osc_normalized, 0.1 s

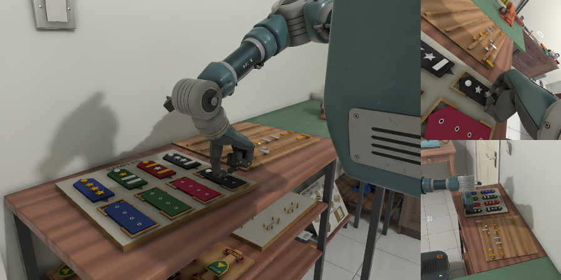R 421 -78 878, -1 0 -100, 4 -100 0, 2, tips 18 34 106, 18 57 109, 7 45 66, -10 42 59, -22 41 54. Base. Camera -37 399 1175, 70 -65 -30, -68 -73 -1

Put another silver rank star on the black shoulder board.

[0.002, 0.001, -0.013, -0.002, -0.013, -0.007, 0.99, 0.000, 0.000, 0.000, 0.000, 0.000, 0.000, 0.000, 0.000, 0.000, 0.000, 0.000, 0.000, 0.000, 0.000, 0.000, 0.000, 0.000, 0.000]
